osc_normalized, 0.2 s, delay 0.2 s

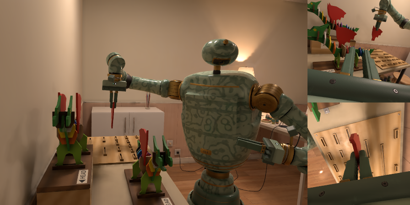R 461 -349 273, 3 -2 -100, 81 -58 4, 6. L 388 245 213, 40 -90 16, -92 -40 1, 17. Base. Camera 1151 506 428, -75 -65 -12, -66 75 4

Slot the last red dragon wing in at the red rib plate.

[0.042, 0.269, 0.094, 0.000, 0.000, 0.000, 1.00, 0.000, 0.000, 0.000, 0.000, 0.000, 0.000, 0.70, 0.000, 0.000, 0.000]
